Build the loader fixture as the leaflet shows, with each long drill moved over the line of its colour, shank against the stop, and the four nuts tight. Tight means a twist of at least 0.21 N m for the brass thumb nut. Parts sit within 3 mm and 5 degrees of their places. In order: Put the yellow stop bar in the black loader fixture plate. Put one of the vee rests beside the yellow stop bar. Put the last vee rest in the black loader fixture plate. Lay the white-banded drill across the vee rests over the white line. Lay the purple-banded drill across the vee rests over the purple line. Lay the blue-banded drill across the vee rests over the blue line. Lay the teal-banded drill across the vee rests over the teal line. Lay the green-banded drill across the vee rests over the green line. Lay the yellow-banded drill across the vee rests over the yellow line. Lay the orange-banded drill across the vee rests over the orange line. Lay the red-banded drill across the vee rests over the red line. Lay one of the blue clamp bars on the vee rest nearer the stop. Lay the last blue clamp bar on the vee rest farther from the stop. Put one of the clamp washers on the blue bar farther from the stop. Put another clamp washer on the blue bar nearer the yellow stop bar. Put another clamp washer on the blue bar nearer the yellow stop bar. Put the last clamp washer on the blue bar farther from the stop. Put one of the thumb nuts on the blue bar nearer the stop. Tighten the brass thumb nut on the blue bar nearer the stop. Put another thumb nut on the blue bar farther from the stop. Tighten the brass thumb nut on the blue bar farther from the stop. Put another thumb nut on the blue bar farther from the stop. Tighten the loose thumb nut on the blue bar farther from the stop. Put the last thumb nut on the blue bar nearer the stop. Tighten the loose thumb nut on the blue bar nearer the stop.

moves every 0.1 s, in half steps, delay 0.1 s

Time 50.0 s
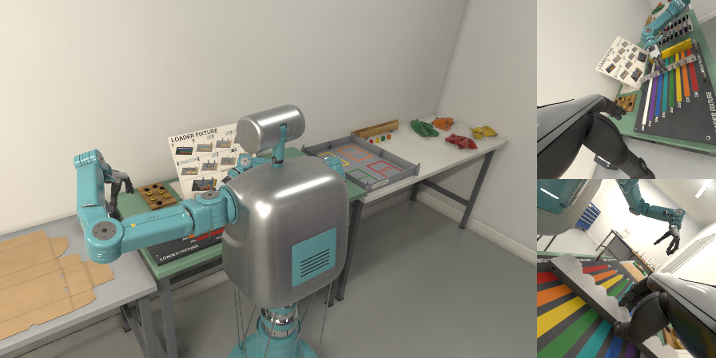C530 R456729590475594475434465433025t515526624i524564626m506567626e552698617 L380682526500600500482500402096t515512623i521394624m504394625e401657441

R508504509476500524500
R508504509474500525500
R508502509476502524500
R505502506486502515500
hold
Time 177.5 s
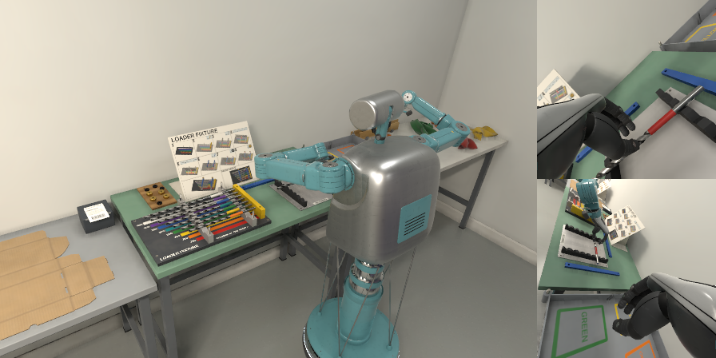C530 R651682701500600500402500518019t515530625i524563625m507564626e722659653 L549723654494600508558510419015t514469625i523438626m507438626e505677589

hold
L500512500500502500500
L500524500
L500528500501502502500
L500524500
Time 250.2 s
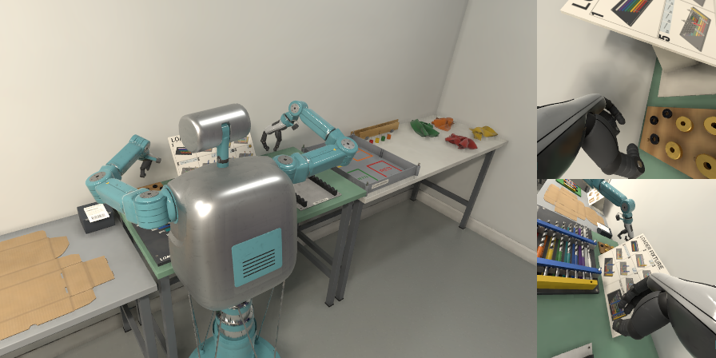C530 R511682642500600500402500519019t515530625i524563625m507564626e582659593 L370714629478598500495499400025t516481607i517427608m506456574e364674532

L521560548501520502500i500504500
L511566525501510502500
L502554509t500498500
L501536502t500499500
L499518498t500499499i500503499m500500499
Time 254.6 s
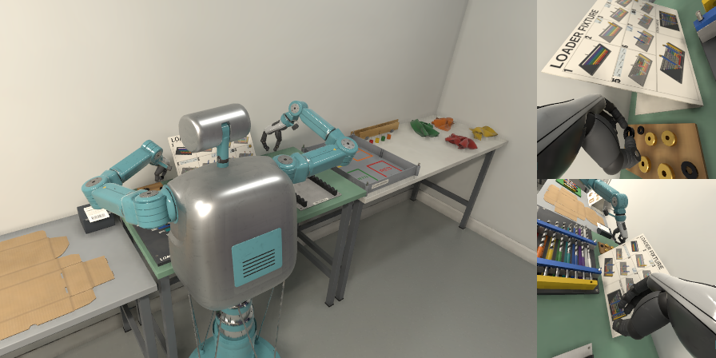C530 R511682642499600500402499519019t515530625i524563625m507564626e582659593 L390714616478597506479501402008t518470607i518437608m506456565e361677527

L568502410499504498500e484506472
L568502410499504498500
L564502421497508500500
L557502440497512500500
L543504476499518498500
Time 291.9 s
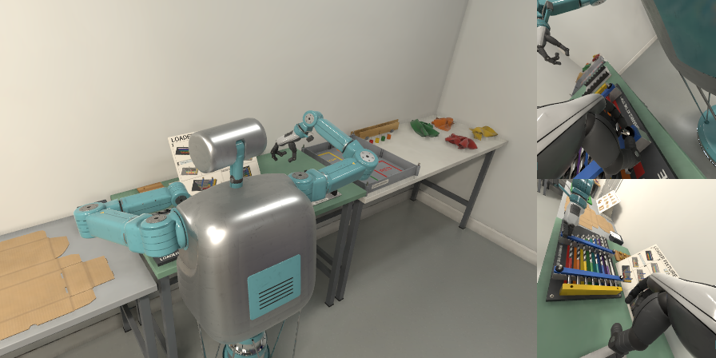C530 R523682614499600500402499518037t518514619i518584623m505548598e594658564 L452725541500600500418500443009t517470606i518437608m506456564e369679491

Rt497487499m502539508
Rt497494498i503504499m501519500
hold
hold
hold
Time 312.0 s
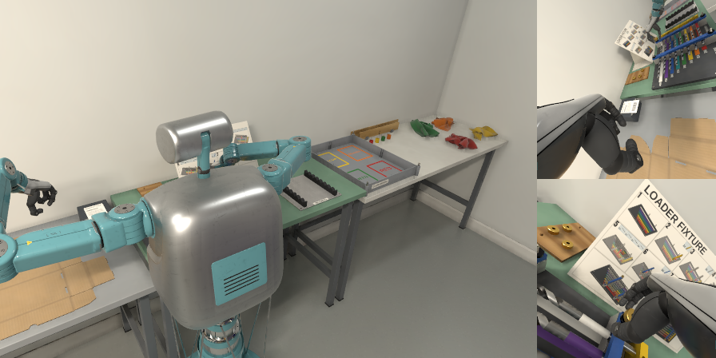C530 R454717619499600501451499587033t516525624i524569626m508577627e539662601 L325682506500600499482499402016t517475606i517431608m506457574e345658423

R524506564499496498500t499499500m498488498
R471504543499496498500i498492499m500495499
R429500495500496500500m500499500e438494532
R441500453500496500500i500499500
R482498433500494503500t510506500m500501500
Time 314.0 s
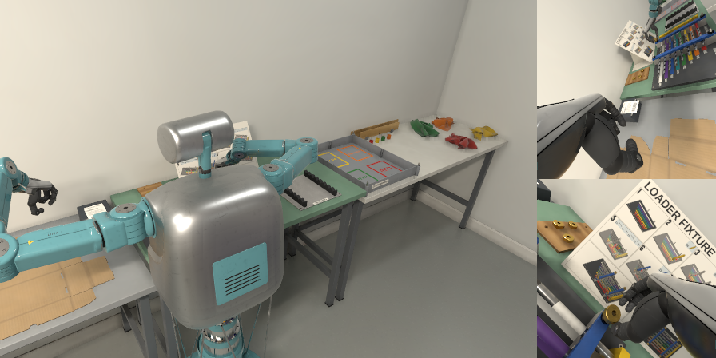C530 R455718628500600500437500577032t512522625i524569626m506568625e545662598 L325682507499600499482499402016t517475606i517431608m506457574e345657423

R491498431500496503500t509506500m500501500
R541500465500496500500t507508499m500501500
R571500518500496500500t501502499
R554502556500496500500
R509506566499498498500t499499500m498488497
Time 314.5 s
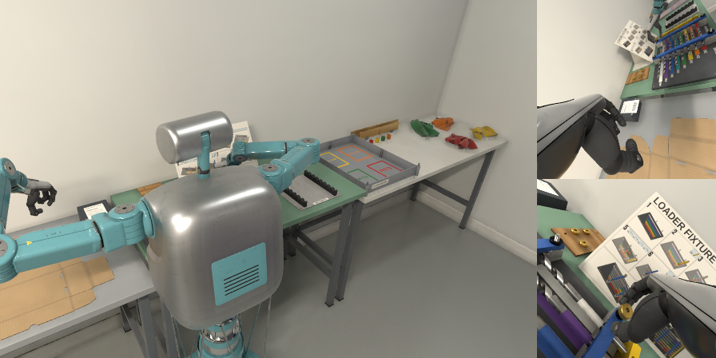C530 R458718622499600500433499574036t516525624i526576626m507577627e547662597 L325682506500600499482499402016t517475606i517431608m506457574e345658422

R463504537499496498500i498492499m500495499
R432500482500496500500m500499500e441496533
R439498457i500499500
R461498465501498502500t509506500
Rt508512500i500501501
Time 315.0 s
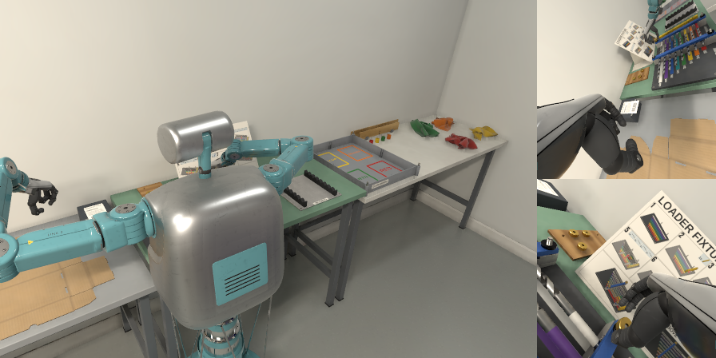C530 R449718623500600500431500572035t512518625i524569625m506569625e540662601 L326682506499600499481499402016t517475606i517431608m506457574e345658423

Rt503505500m500501500
Rt500501500
hold
hold
R523500478500498500500t499499500
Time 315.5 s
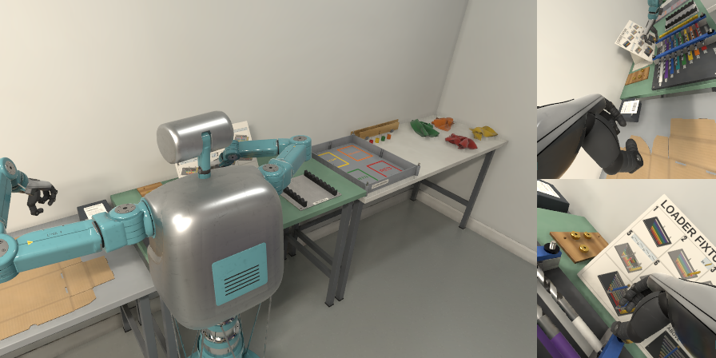C530 R449718623500600500431500572029t516525624i524570626m506569625e539662601 L325682506499600499482499402016t517475606i517431608m506457574e345658423

R547500462500496500500
R565500496500494500500
R564500543
R529504567499498498500m499490498
R483504557499498498500i498493499m499490498
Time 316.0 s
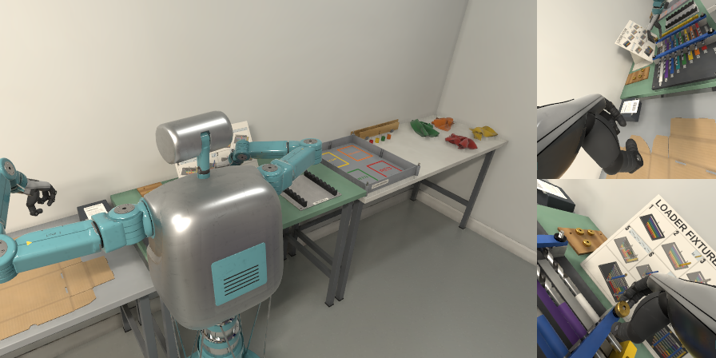C530 R459718624500600500428499569035t515525624i526577627m507573626e549662595 L325682506500600499482499402016t517475606i517431608m506457574e345658422

R441500506500494500500i498494499m500498500e448492532
R435500456i500498499e450496528
R476498433500496500500t504502500i500500499e491500505
R523498443500494503500t511509500i500501500m500501500e531502481
R558502497t504505500
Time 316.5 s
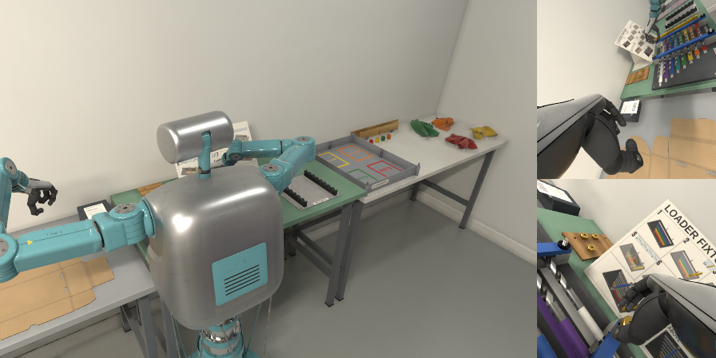C530 R452718620500600500425500566031t514522624i524569625m507569625e542662600 L325682506500600499482499402016t517475606i517431608m506457574e345657423

R562502547500496500500t501501500
R525504568499498498500t499500500m498491498
R479504555499498498500i498493499m499490498
R442500500500496500500m500498500
R440500452502494499500i500499500
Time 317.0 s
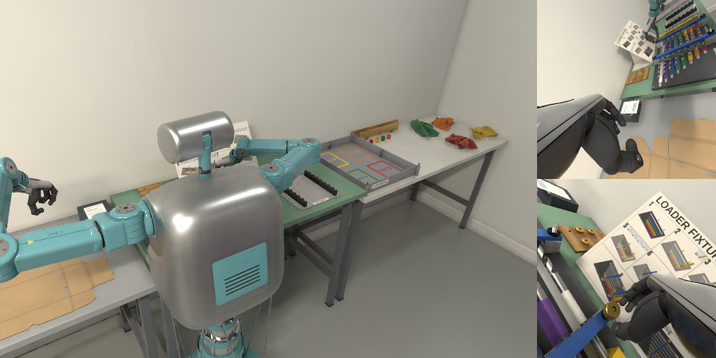C530 R456719629499600500422500563029t515524624i524570625m506568625e547662597 L326682507499600499482499402016t517475606i517431608m506457574e345658423

R482500431500494500500
R527500445500496503500t511509500m500501500
R558500503500496500500t504504500
R557500551500496500500t501501500
R519504571499498498500t499500500m498491498e498492501
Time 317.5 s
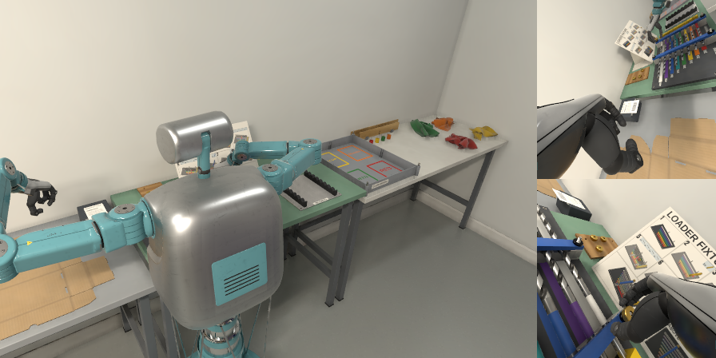C530 R457718621499600500419499559035t516525624i524571626m508579627e549662596 L325682506500600499482499402016t517475606i517431608m506457574e345658423

R475506553499498498500m499491498
R442500497500496500500i499495499m500498499
R446498446502496499500i500499500
R487498430501494502500m500501500
R529498445500494503500t511509500
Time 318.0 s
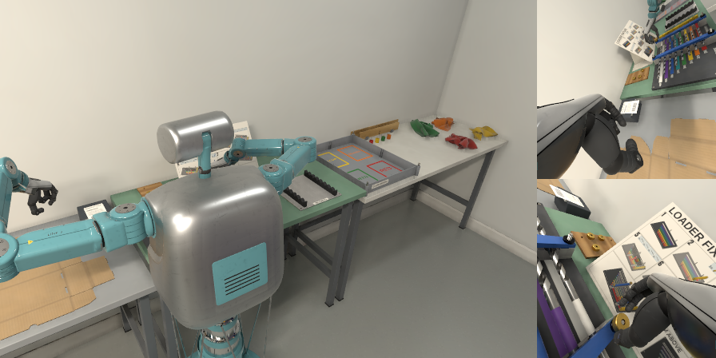C530 R451719622500600500417500556036t509518625i524569625m506568625e544662599 L326682507499600499481499402016t517475606i517431608m506457574e345658423

R558500506500496500500
R554500556500496500500t501501500
R516504573499498498500
R476504558500498497500m499490498e457494527
R445502495500496500500i498495499m500497500e451494529
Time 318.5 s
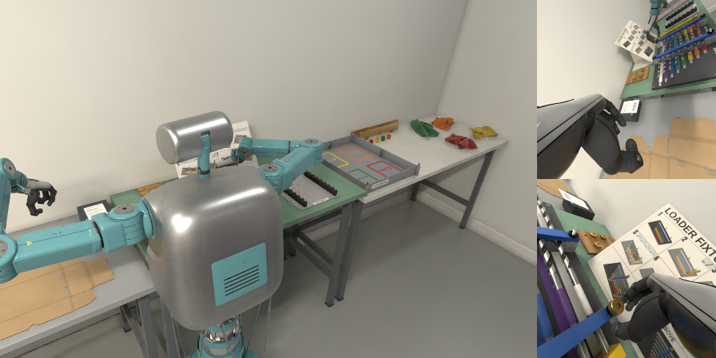C530 R458719628499600499415500552031t516525624i525571626m506570625e550662595 L325682506499600499482499402016t517475606i517431608m506457574e345658423

R447498448i499499499m500499500e466498519
R488498455500498500500m500501500
R522498483498498501500t515506501
R528498508t511509499
R517502507t503503499
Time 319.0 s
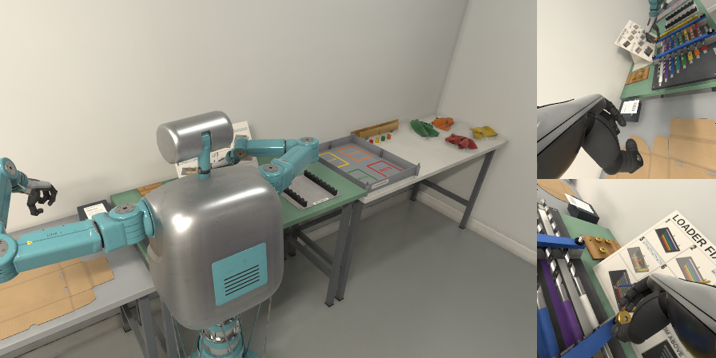C530 R455719623500600500413500550031t515523625i523569625m506569625e546661598 L325682506500600499482499402016t517475606i517431608m506457574e345658423

Rt499500500
hold
Rt498501500i501499500m500498500
Rt499504500i501497500m500495500
Rt499505500
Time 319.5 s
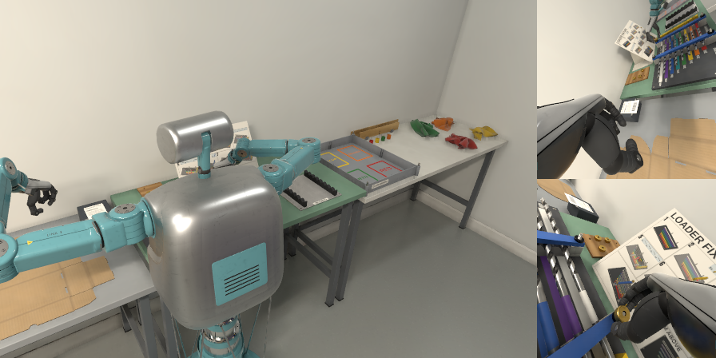C530 R456719624500600500413500550028t516525624i524569625m506568625e547661597 L325682506499600499482499402016t517475606i517431608m506457574e345658423

Ri500497500m500495500
Rt500499500i500497501m500501500
Ri500497501
R500500500500502500500t500502499i500501500m500498499
R500500500500512500500t501518495i498493497m500490497
R500500500500524500500t503530489i498487495m499484494
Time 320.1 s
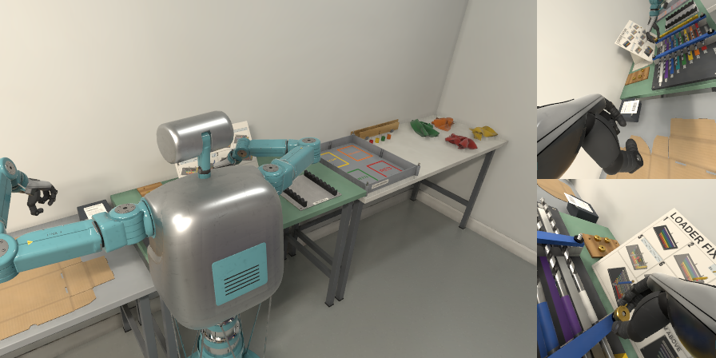C530 R456719624500600500414500551024t515527624i524566626m506567625e547661597 L325682507499600499482499402016t517475606i517431608m506457574e345658423

R500500500500532500500t503526491i498488496m499487495
R500500500500534500500t505529489i498487496m499485494
R500500500500532500500t506532486i497485495m499483492
R501500502500532500500t508536483i497484494m499481491
R500500503500534500500t510539481i497482493m499479490
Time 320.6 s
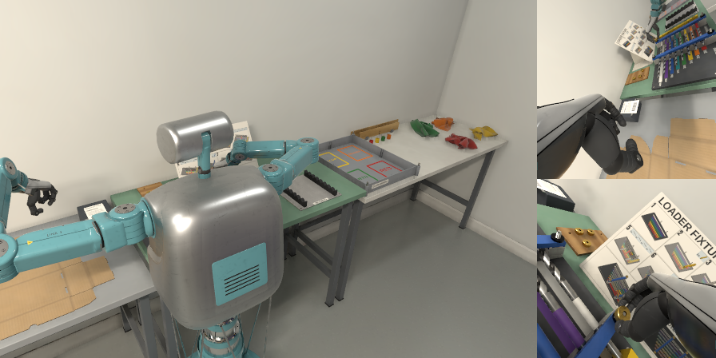C530 R455719623500600500429500571019t511530623i524564625m506565625e546662598 L325682506499600499482499402016t517475606i517431608m506457574e345658423

R500498503500534500500t511539481m500479490
R500498503502534499500t512539481e476496512
R501498502502534499500
R501498502500534500500
R501500502500530500500t514539480
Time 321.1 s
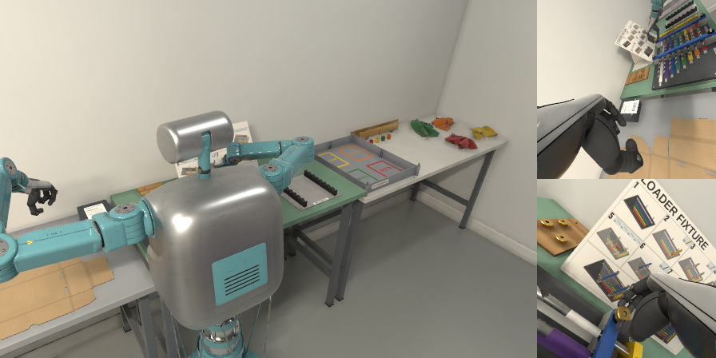C530 R455719623500600500452500588017t509531623i525563624m505564625e541662600 L325682507499600499482499402016t517475606i517431608m506457574e345657423

R501500502500520500500
hold
hold
R503500503500512500500t515539480m500479489
R503500503500524500500
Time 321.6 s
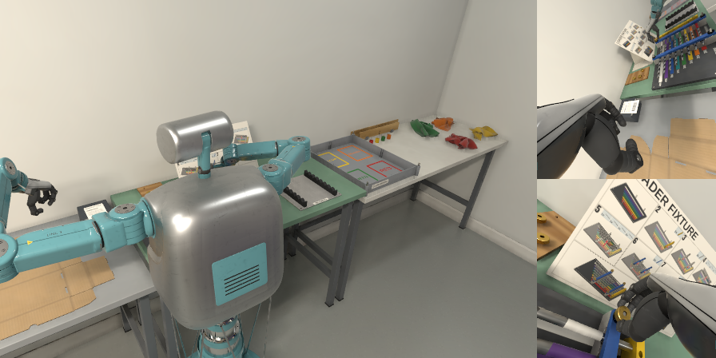C530 R455719623499600500465500594017t509531623i526562624m505565625e538663602 L325682506499600499482499402016t517475606i517431608m506457574e345657423

R501500502499528498500
R501498502499526498500t516539480i495482493
R501498502500518500500
Rt518539479e490490504
hold
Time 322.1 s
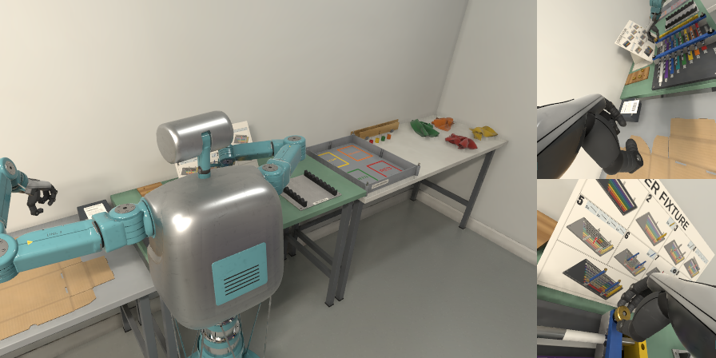C530 R455719623499600500483500599017t509531623i525563625m505564625e533663603 L325682507500600499482499402016t517475606i517431608m506457574e345657423

hold
hold
Rt515530488i496485495m500484493
Rt505511497i498495498m500494498
Rt500499500i500501500m500501500
R501500502t500499500
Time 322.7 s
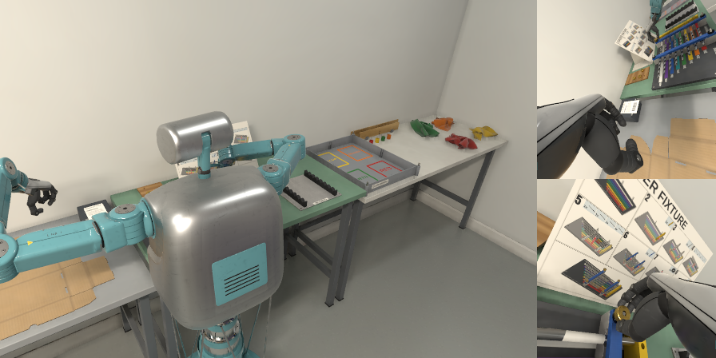C530 R455719623499600500484500599018t509531623i525563625m506564625e533662604 L325682507499600499482499402016t517475606i517431608m506457574e345658423

Rt501499500i500502500m500502500
Rt501499500i500502500m500502500
Rt502494500i500506500m500506500
Rt504491500i499509500m500507500
Rt505493500i499506500m501504500
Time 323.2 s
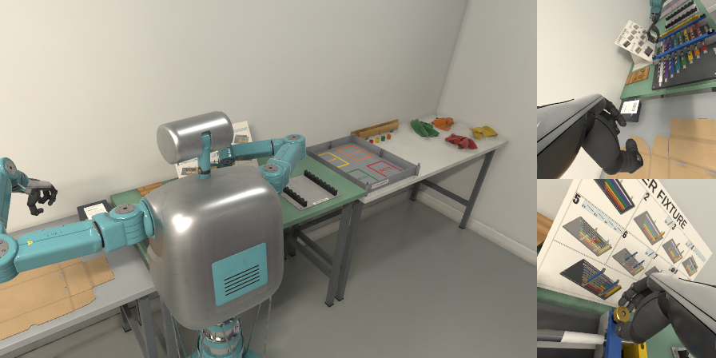C530 R456719624499600500485500599028t510525624i526568625m505569625e533662604 L325682507499600499482499402016t517475606i517431608m506457574e345658423

Rt504497500i499502500m501502500
hold
hold
R500496500t501501501
R500478500
R497458497500498500500
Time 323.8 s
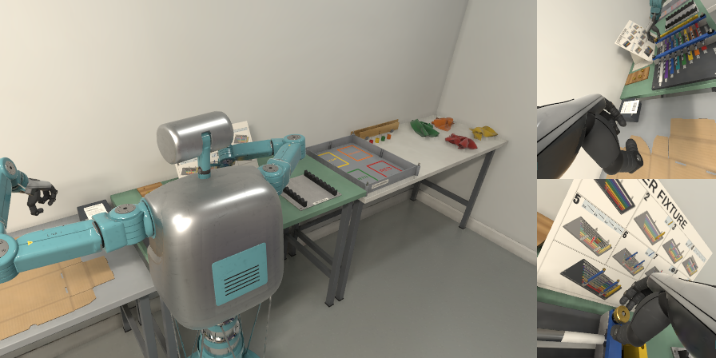C530 R456719624499600500485500599037t514521624i524572625m506572625e533662604 L325682507499600499482499402016t517475606i517431608m506457574e345658423

R484450485500490500500
R468456469499480498500
R454472456500472497500
R446490446502466499500
R439498442500462500500
